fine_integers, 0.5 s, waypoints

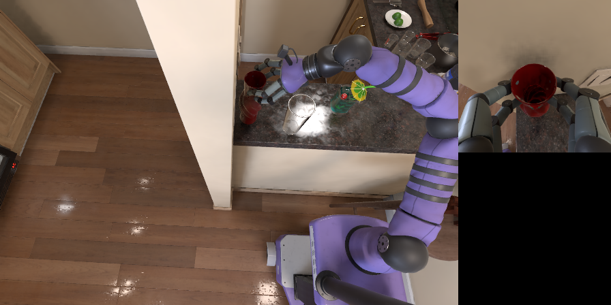R 480 440 215, 8 78 -62, 99 -10 0, 50, tips 18 -33 146, 18 32 147, -18 28 146, -18 -29 146. Camera 54 495 765, 37 2 -93, 5 -100 0
48031,43956,21463,-17776,-16034,-8646,4970,1846,-3333,14637,1842,3237,14655,-1842,2826,14633,-1842,-2852,14611

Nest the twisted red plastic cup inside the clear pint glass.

47683,40734,32287,-20510,-13815,-9693,3479,1843,-2395,14477,1842,1739,14365,-1842,1652,14336,-1842,-1589,14329
